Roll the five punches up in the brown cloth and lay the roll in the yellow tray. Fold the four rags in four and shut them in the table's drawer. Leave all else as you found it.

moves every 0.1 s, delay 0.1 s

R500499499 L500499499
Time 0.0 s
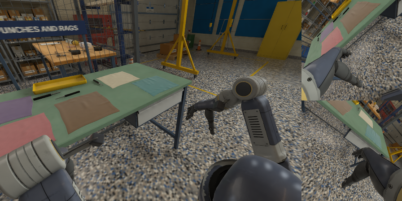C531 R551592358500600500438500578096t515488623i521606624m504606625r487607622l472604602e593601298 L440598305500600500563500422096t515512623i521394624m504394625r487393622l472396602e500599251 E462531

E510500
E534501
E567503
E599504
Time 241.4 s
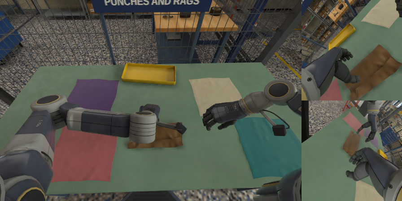C552 R567623314498600502400498503031t515524625i521570626m504570625r487571621l473572610e628557248 L504626320500600505491505401071t515496625i521411626m504411625r487410621l473411609e427589308 E500552

R508499503498501500500 L504509501501490500500e516504502
R506499502 L502507501501491500500
R503500501 L501504500
hold
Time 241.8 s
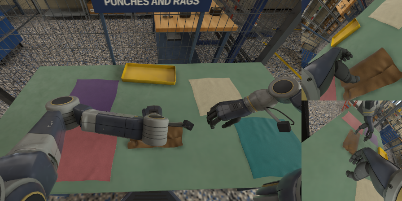C552 R571623315498600500400498504031t515524625i521570626m504570625r487571621l473572610e628556249 L506630321499600507505507400071t515496625i521411626m504411625r487410621l473411609e433591308 E500552

hold
hold
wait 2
R499499499 L498500500
hold
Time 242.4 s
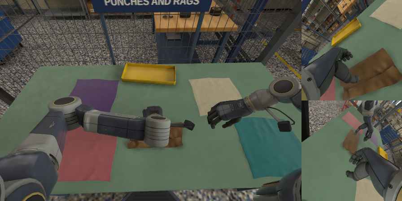C552 R571623315498600500400498504031t515524625i521570626m504570625r487571621l473572610e628556249 L506630321499600507505507400071t515496625i521411626m504411625r487410621l473411609e433591308 E500552

hold
hold
L499504499499500500500
R499499499 L499508499
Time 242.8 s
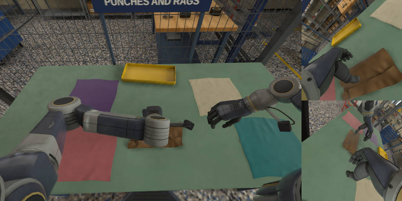C552 R571623315498600500400498504031t515524625i521570626m504570625r487571621l473572610e628556249 L506631321499600506505506400071t515496625i521411626m504411625r487410621l473411609e432591308 E500552

L499512500498500499500
L499514501498500499500
L499515501498500500500
L499515501498500500500e498503498
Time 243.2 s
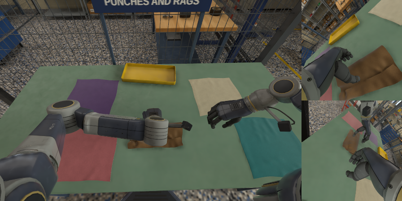C552 R571623315498600500400498504031t515524625i521570626m504570625r487571621l473572610e628556249 L506637321499600503505503400071t515496625i521411626m504411625r487410621l473411609e431594306 E500552

L499514500e498503498
L499514499e499504497
L499513499e499504497
L499510499499500500500
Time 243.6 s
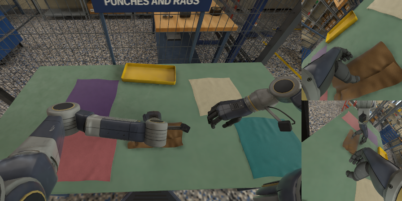C552 R571623315498600500400498504031t515524625i521570626m504570625r487571621l473572610e628556249 L506643322499600502505502400071t515496625i521411626m504411625r487410621l473411609e430595305 E500552

L499505499
hold
hold
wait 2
L499501499t500496500i500504500m500505500r500506500l499503500
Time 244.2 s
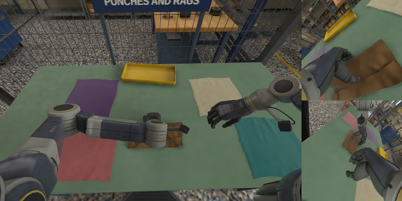C552 R571623315498600500400498504031t515524625i521570626m504570625r487571621l473572610e628556249 L506644321499600501505501400071t515496625i521411626m504411625r487410621l473411609e430595305 E500552

L499502499l499503500
Lt500496500i500504500m500505500r500505500l499502500
Lt500496500i500504500m500505500r500505500l500498499
Lt500496500i500505500m500505500r500505500
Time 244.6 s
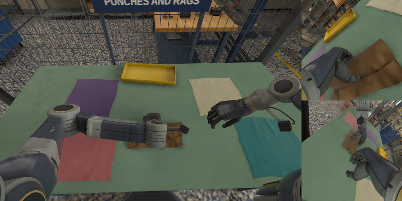C552 R571623315498600500400498504031t515524625i521570626m504570625r487571621l473572610e628556249 L506645321499600501505501400061t515493625i521416626m504417626r487417621l473418611e430596305 E500552

Lt500496500m500505500r500505500l499494498
Lt500496500i500505500m500505500r500505500l499492498
Lt500495500i500505500m500505500r500505500
Li500505500m500506500r500505500
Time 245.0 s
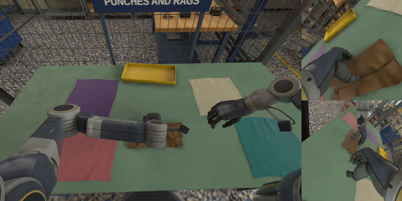C552 R571623315498600500400498504031t515524625i521570626m504570625r487571621l473572610e628556249 L506645321499600501505501400055t515492625i521421626m504422626r487423621l473411609e430596305 E500552

Lt500495500i500505500m500506500r500505500
Lt500499500i500506500m500506500r500505500
Li500506500m500507499r500505500
Lt500499500i500506500m500507499r500505500
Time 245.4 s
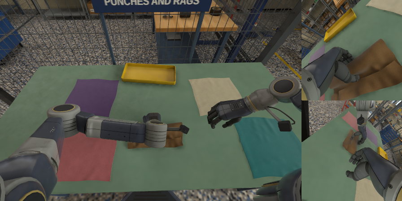C552 R571623315498600500400498504031t515524625i521570626m504570625r487571621l473572610e628556249 L506645322499600501505501400053t515494624i521425626m504426626r487428622l472410609e430596305 E500552

Lt500499500i500507499m500507499r500505500
Li500508499m500507499r500505500
Lt500498500m500506499r500505500
Lt500498500m500506499r500505500
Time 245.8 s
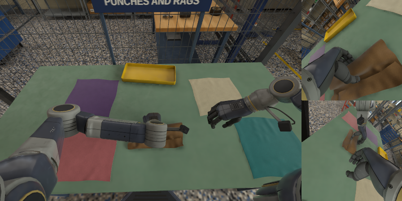C552 R571623315498600500400498504031t515524625i521570626m504570625r487571621l473572610e628556249 L506645322499600501505501400053t515498624i521430626m504431626r487433622l472410609e430596305 E500552

Li500506500m500506500r500506500
Lm500506500r500506500
Li500507499m500507499r500506499
Lt500496500i499508499m500508499r500507499
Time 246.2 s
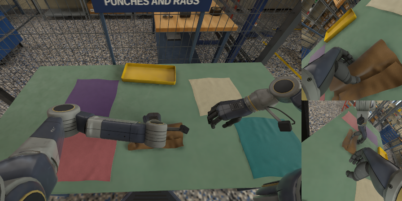C552 R571623315498600500400498504031t515524625i521570626m504570625r487571621l473572610e628556249 L506645322499600502505502400052t516500624i522432626m504434626r487437622l472410609e430596305 E500552

Lt499496500i499508499m500503499r500507499
Lt499491501i499505499m501503499r500504499
L499501498t499480500i500510497m501506497
Lt500469499i500515495m501508497r501506498l500501500
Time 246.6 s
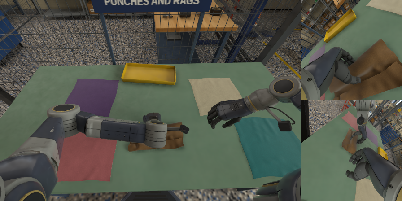C552 R571623315498600500400498504031t515524625i521570626m504570625r487571621l473572610e628556249 L506645321499600502505502400050t516500624i521434626m504436626r487439622l472410609e430596305 E500552

Lt500467498i500516495m500509497r501505498
hold
Li499515495m500508497l501502500
Lt500470498i499514495
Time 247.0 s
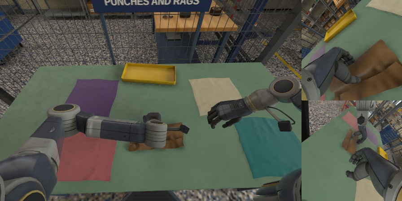C552 R571623315498600500400498504031t515524625i521570626m504570625r487571621l473572610e628556249 L506644322499600502505502400049t516500624i522435626m504437626r487440622l472412609e430596305 E500552

Lt500477500i499511497m501506498r500503499
Lt499483500i499508498m501504498r500502499
Lt499488501i499505499m500503499r500501500
hold
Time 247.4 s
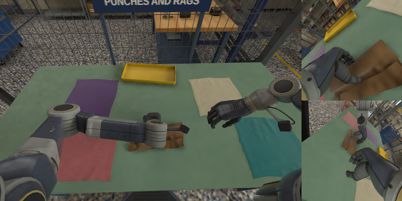C552 R571623315498600500400498504031t515524625i521570626m504570625r487571621l473572610e628556249 L506644322499600501505501400050t516500624i521434626m504436626r487440622l472413609e430596305 E500552

Lt499486500i500507498m500504499
Lt499484500
Lt499483500i500508498r501503499
Lt499482500m500505498
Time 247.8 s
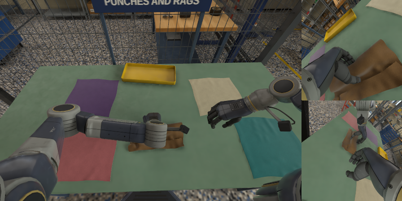C552 R571623315498600500400498504031t515524625i521570626m504570625r487571621l473572610e628556249 L506645321499600501505502400049t516500624i521434626m504436626r487439622l473413609e430596305 E500552

Lt499481500i499509498l500501500
L499501499t500479500i499510497
L499500499t500478500m501506498
L499498499t500477500i500511497l500501500
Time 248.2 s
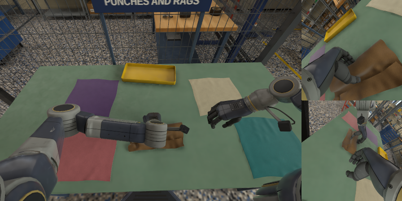C552 R571623315498600500400498504031t515524625i521570626m504570625r487571621l473572610e628556249 L506644321499600501505501400049t516499624i521435625m504437625r488440622l472414609e430596305 E500552

L499496498t500476499i500511497r500503499
L499496498t500476499i500511497m500506498
L499496499t500475498i500512497m500507498r500502499l500501500
L499496499t500475497i499513496m500508497
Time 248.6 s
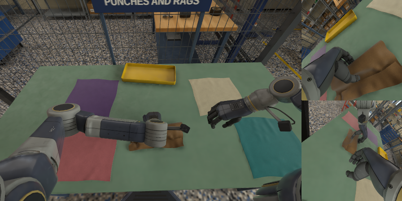C552 R571623315498600500400498504031t515524625i521570626m504570625r487571621l473572610e628556249 L506642321499600501505502400040t516493625i521437625m504438625r488443621l472416609e430595305 E500552

L499496498t500474497i499515496m500510497
L499497499t501479496i499514496m500510498l500501500
L499495499t501483497i500513497m500509499
L499495499t501481495i500514496m501509498
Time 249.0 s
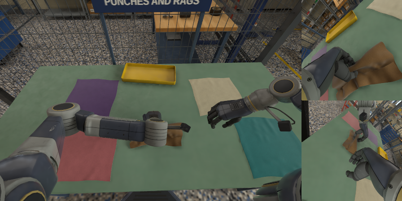C552 R571623315498600500400498504031t515524625i521570626m504570625r487571621l473572610e628556249 L506640321499600501505501400015t516477623i520448624m504446624r488443621l472417609e430595305 E500552

L500496499t501480495i499514496m501510497r500501500l500501500
L500498499t501480494i499513496m501510497
Lm500509498
Lt502482495i498512495m500508498r500501500l500501500
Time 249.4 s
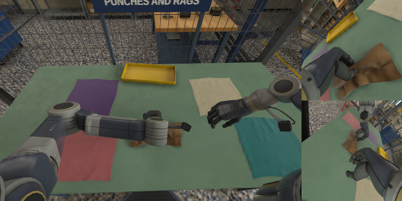C552 R571623315498600500400498504031t515524625i521570626m504570625r487571621l473572610e628556249 L506639321499600501505501400003t516472623i524456623m505453624r488444621l472418609e431594306 E500552

Lt502480494
Lt502478493
Lt502477493r500501500l500501500
hold
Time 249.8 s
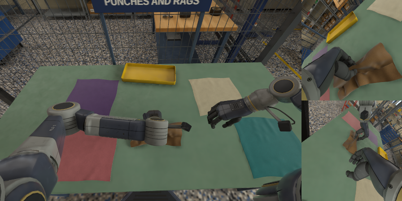C552 R571623315498600500400498504031t515524625i521570626m504570625r487571621l473572610e628556249 L506639321499600501505501400002t515472623i523456623m504454625r488445621l472419609e431594306 E500552

hold
Lr500501500l500501500
Lt502477493
hold
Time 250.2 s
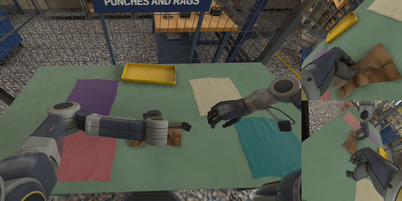C552 R571623315498600500400498504031t515524625i521570626m504570625r487571621l473572610e628556249 L506639321499600501505501400001t516471624i523456624m504454625r488446621l472420609e431594306 E500552

Lr500501500l500501500
Lt502477492
Lm501507496
Lr500501500l500501500
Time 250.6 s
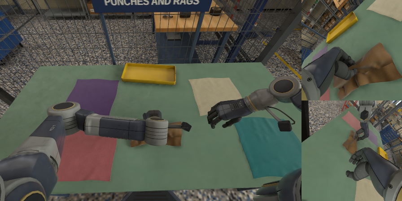C552 R571623315498600500400498504031t515524625i521570626m504570625r487571621l473572610e628556249 L506639321499600501505501400001t516471624i523455624m504454625r488447621l472421609e431594306 E500552

hold
L498503500
L498505500r500501500l501501500
L499507500
